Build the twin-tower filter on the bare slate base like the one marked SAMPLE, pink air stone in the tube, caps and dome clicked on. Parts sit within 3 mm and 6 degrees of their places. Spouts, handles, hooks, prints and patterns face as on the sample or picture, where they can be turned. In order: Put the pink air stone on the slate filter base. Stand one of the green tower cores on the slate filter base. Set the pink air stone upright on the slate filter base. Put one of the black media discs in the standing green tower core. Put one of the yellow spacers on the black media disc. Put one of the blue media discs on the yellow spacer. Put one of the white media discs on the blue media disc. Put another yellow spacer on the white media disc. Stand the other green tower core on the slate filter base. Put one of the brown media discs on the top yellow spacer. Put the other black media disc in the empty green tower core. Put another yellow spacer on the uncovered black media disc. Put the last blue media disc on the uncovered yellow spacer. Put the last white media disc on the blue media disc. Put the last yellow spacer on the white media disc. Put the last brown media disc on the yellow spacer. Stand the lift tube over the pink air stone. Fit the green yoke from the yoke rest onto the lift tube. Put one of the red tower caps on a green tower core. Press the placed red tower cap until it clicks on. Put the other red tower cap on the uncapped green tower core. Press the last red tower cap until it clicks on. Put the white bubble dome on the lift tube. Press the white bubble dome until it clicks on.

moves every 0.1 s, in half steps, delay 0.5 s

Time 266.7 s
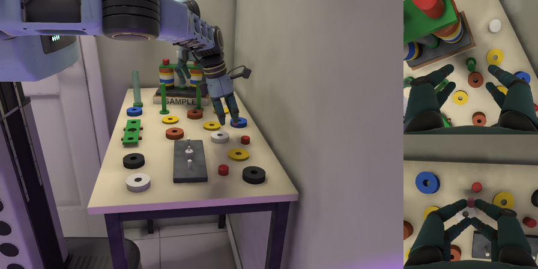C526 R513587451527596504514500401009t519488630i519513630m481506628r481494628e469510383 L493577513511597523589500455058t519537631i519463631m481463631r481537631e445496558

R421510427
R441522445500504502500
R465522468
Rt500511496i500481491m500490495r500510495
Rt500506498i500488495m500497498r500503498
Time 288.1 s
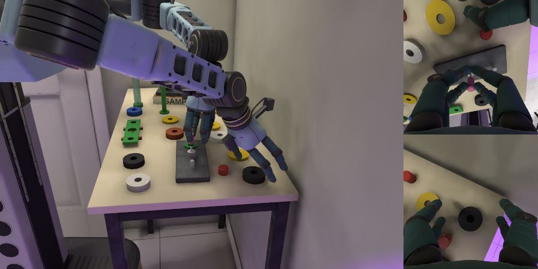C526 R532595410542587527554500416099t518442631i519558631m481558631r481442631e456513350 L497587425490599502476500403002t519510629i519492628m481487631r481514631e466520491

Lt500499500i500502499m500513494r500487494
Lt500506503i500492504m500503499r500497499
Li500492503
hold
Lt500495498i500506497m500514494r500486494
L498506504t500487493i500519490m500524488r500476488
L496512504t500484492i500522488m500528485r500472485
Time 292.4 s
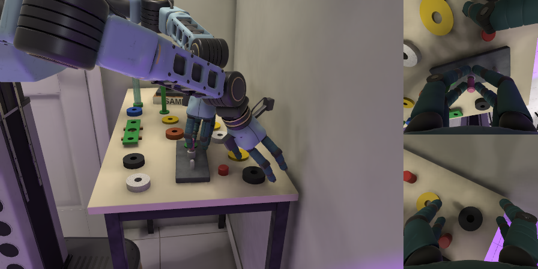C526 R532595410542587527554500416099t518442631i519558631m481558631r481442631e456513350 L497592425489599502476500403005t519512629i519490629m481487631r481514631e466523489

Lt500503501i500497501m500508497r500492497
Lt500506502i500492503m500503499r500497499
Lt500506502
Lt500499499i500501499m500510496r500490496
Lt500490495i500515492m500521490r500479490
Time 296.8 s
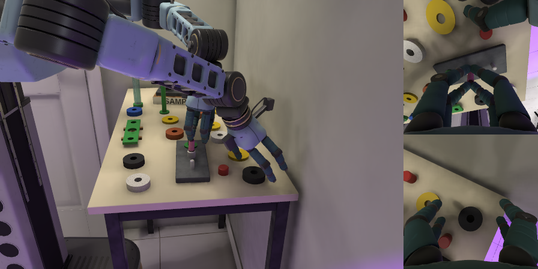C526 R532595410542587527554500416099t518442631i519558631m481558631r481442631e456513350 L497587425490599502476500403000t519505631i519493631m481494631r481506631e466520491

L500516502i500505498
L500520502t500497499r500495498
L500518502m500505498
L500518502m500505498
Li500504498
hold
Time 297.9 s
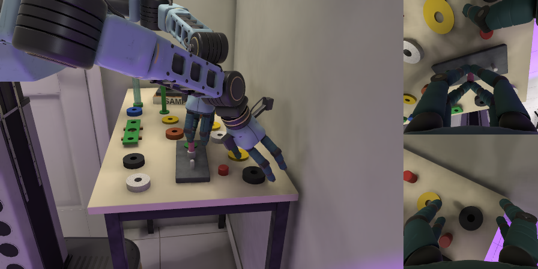C526 R532595410542587527554500416099t518442631i519558631m481558631r481442631e457513351 L496589425489599503476500403000t519506631i519493631m481493630r481506630e466521489

L498484504
hold
hold
L496496502
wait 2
R498518504t500513500i500488500m500488500r500512500 L500472502t500501499i500500499m500501499r500499499
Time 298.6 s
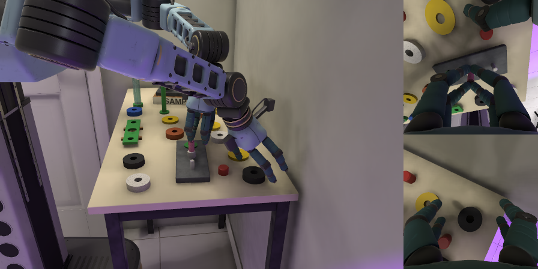C526 R532595409542587527554500416099t518442631i519558631m481558631r481442631e456513350 L497587425489599503476500403000t519506631i519493631m481493631r481506631e466520491

R498534504500498500500 L498442502t500514501i500487501m500488501r500512501
R496534504t500513500i500488500m500488500r500512500 L498406504500502500500t500528501i500473501m500474501r500527501
R498522502t500512500i500488500m500489500r500511500 L501388508500504498500t500530500i500470500m500471500r500530500
R498508504t500513500i500488500m500488500r500512500 L517396530500512498500
Rt500512500i500488500m500488500r500512500 L534422556498518496500t500509499i500489499m500488499r500512499
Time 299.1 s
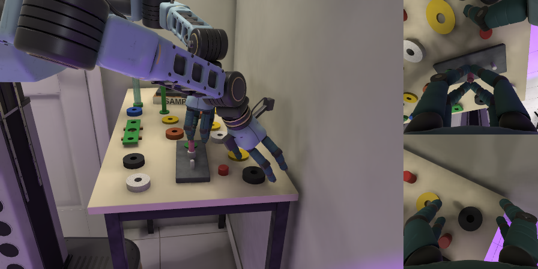C526 R532596410542587527554500416096t518444631i519556631m481556631r481444631e457513351 L497586425490599503476500403000t519506631i519493631m481493631r481506631e467519491

Rt500512500i500488500m500488500r500512500 L550472582498524496500
R498500502t500512500i500488500m500488500r500512500 L556514597498524496500
Rt500510500i500488500m500488500r500512500 L555546604498524496500
R498494500t500505500i500490500m500500499r500500499 L545560607498524496500t500499500i500501500
R496472502500498500500t500503500i500494500m500501499r500499499 L530566612498526496500
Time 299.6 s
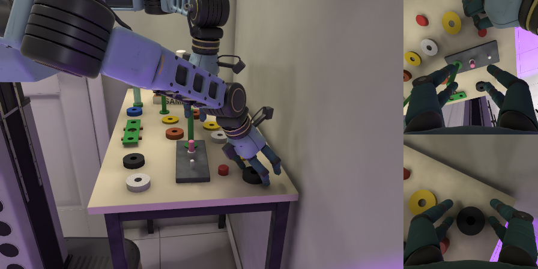C526 R532600410542587528555500417056t518466631i519538631m481538631r481462631e457516352 L499566429492600503471500404058t519538631i519463631m481464631r481536631e468510495

R493444505500494500500i500498499m500496499r500504499 L516566614499526494500
R478412518500486498500t500505499i500494498m500489498r500511498 L498566616496526496500
R462392532500478498500t500508497i500489496m500483497r500517497e482450478 L483564617496524496500
R440392550500472500500t500509497i500486496m500480496r500520496 L474568614496524496500
R425402564500468502500 L473570606498524496500
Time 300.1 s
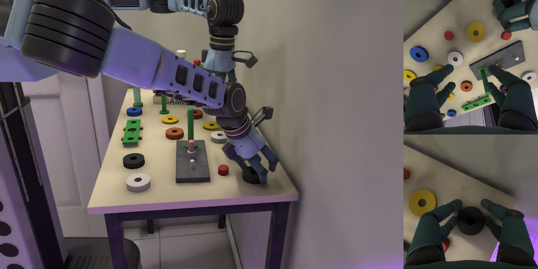C526 R532600410541587528555500417029t518478631i519523631m481533631r481467631e457515351 L510574450495600502454500411058t519538631i519463631m481463631r481537631e469513512

R412414575500468502500i500494498 L477570580498520496500
R407424581500466500500i500498499 L484564553498514498500
R403430582500466500500 L491544525
R401436582500466502500 L495522510500504500500
R398446586500468502500e506468515 L498506502
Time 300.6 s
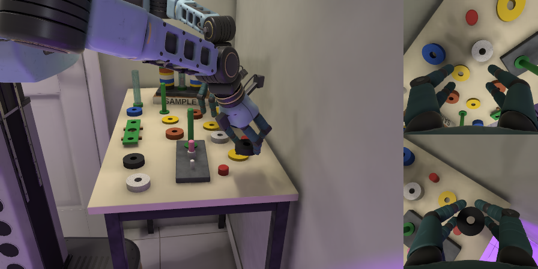C526 R524580417538586534567500426007t518487628i519511627m481531631r481469631e453506346 L508588474499600500439500421058t519537631i519463631m481463631r481537631e464518534

R399460584500468502500e512472521
R418492570502472500500e516486524
R440520550502478502500
R467528527
hold
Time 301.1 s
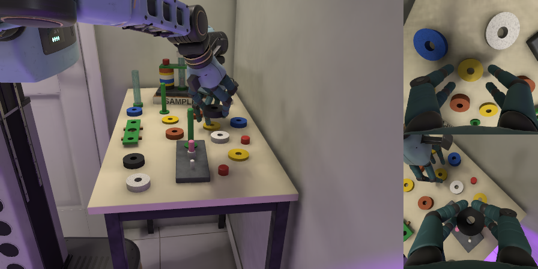C526 R504565434529587541583499444004t518488628i519509627m481531631r481469631e452499346 L506597480500600500433500425058t519537631i519463631m481463631r481537631e461522539

R494506503500498500500
hold
hold
hold
R498500500
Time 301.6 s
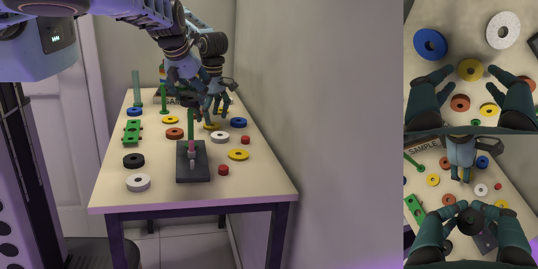C526 R492567444522587545590500455004t518488628i519509627m481531631r481469631e454498350 L506597480500600500433500425058t519537631i519463631m481463631r481537631e461521539

hold
L498500498
hold
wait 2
R498506498
R500514498
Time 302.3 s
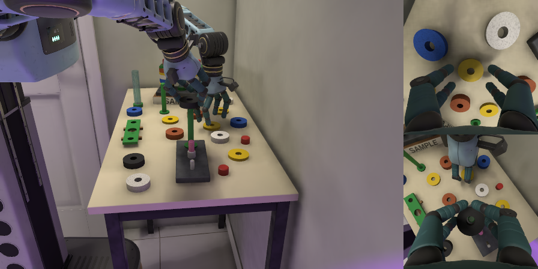C526 R492567444522587545590500456004t518488628i519509627m481531631r481469631e454498350 L506597480500600500433500425058t519537631i519463631m481463631r481537631e461521539

R500522498
R500532500
R498548500
R498566500
R498578500
R496584500
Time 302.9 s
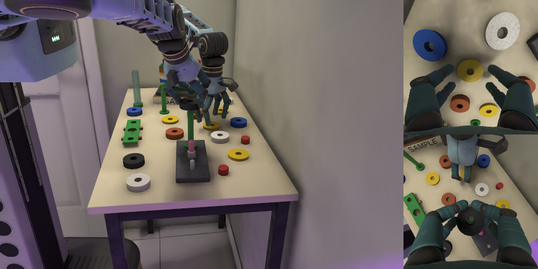C526 R493569444522587545590500456004t518488628i519509627m481531631r481469631e455499350 L506597480500600500433500425058t519537631i519463631m481463631r481537631e461522539

R496584500
R496580500
R498562500e511528513
R498542500
R498522500
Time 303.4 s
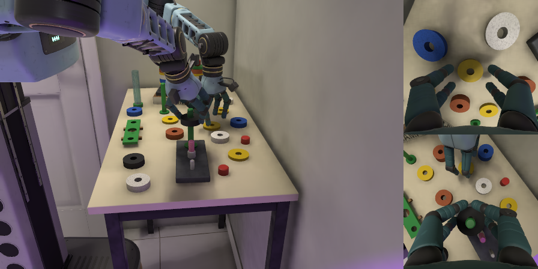C526 R493583444522587545590500456004t518488628i519509627m481531631r481469631e457506352 L506597480500600500433500425058t519537631i519463631m481463631r481537631e461522539

hold
hold
hold
L498520500
L498540502
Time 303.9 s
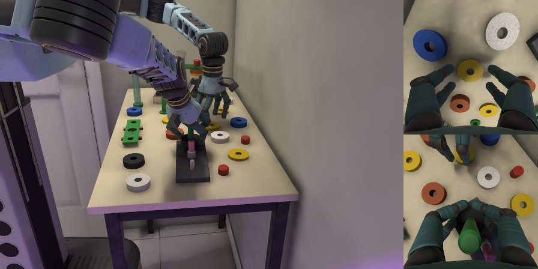C526 R493595444522587545590500456004t518488628i519509627m481531631r481469631e459512355 L506597480500600500433500425058t519537631i519463631m481463631r481537631e461521539

L498542502
L498530502
hold
hold
Rm500481495
Li500499500m500501500
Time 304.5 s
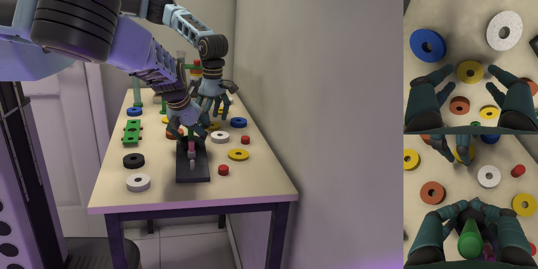C526 R493595444522587545590500456004t518488628i519509627m481531631r481469631e459512355 L506601480500600500433500425058t519537631i519463631m481463631r481537631e461523538

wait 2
Rt500496501i500505502m500485497r500515497
R500498500t500480505i500522506m500502501r500499501
Rt500461504i500542506m500520501r500480501
R498492500t500459502i500544503m500527500r500473500
R498470500m500525498r500474498
R498440500t500487498m500515498r500485498 Lm500501501
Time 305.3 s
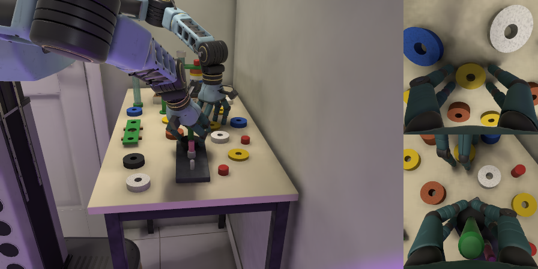C526 R492595444522587545590500456004t518488628i519509627m481531631r481469631e459512355 L506603480500600500433500425058t519537631i519463631m481463631r481537631e461524537

R498406502i500507498m500506499r500494499 Li500499501
R498386504500498500500r500499500
R484382520500488500500
R467394541500480500500e497448510
R444422568500474500500e512458534 Lm500501500
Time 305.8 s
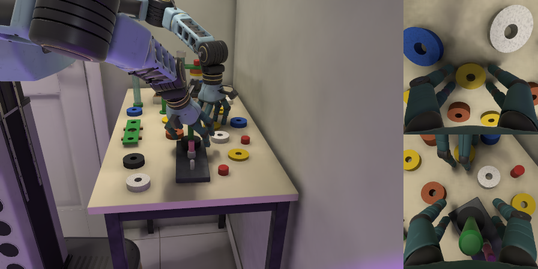C526 R492593444522587545590500456093t518444632i519553632m481555632r481445632e459510354 L506603480500600500433500425058t519537631i519463631m481463631r481537631e461524537

R430454589500472500500e526470555
R421482600500472502500e535482570 Li500499500
R416500604500472502500
R414508603500472500500
R414512603500472500500 Lt500499500
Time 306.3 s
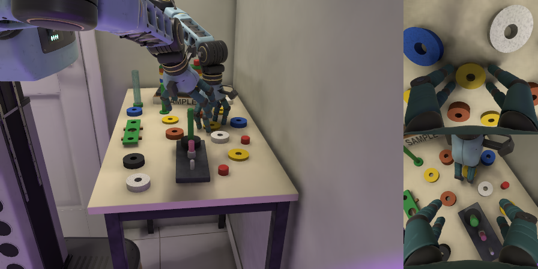C526 R489571447520586546592499462099t518442631i519558631m481558631r481442631e457499353 L506603480500600500433500425058t519537631i519463631m481463631r481537631e461524537

R414512603502472500500
R414512603502472500500 L498506500i500499500
R414512603502472500500 Lr500499500
R414514603502470500500
R416516604502470500500 Lm500502500
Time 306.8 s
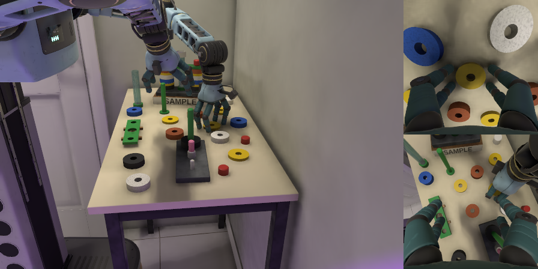C526 R473568468510587549598499481099t518442631i519558631m481558631r481442631e464497371 L506603480500600500433500425058t519537631i519463631m481463631r481537631e461524538

R417520602502472500500e494524614
R421534598502472500500e488530607
R426552591502472500500
R444578570502472500500
R463598546502474500500 Li500499500
